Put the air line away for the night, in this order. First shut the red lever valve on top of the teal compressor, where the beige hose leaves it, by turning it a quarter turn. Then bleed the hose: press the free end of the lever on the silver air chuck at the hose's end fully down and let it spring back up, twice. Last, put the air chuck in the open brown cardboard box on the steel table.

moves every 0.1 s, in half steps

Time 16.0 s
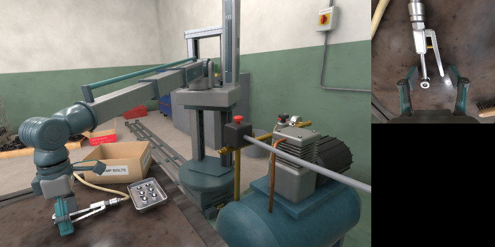C517 R417588351499600500538500407069e428529374

hold
R500498500500500500460
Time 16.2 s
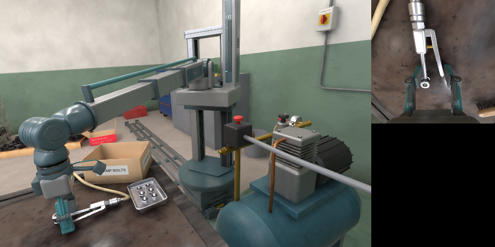C517 R417588351499600500538500407049e428529374

R500500500500500500469
R500500500
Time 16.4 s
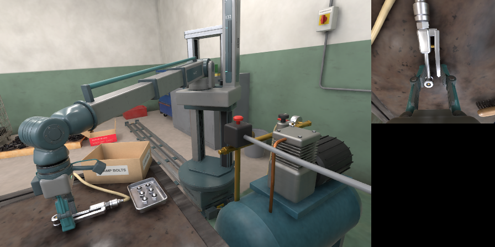C517 R417588351499600500538500407031e428528374

hold
hold
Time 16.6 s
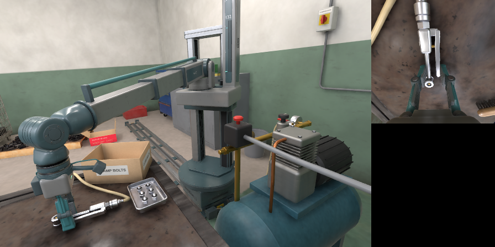C517 R417588351499600500538500408031e428528374

hold
hold
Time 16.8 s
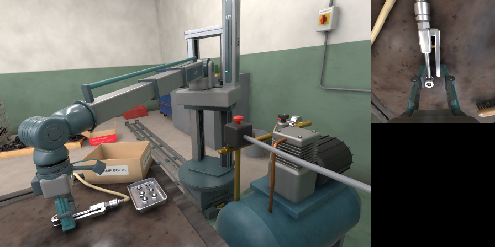C517 R417588351499600500538500408030e428528374

hold
R502502500500502500532
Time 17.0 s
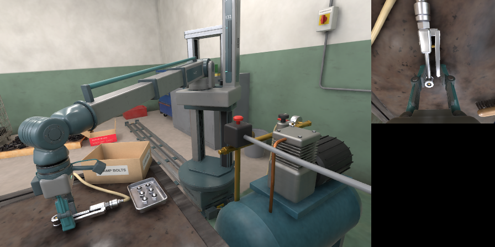C517 R417588351499600500538500408030e428528374

hold
hold
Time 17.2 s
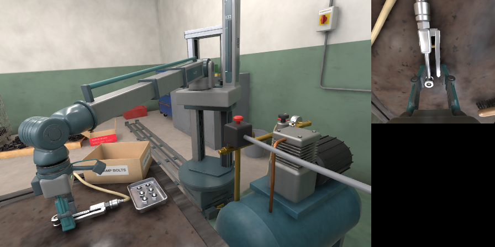C517 R417588351500600500538500407039e428528374

hold
hold
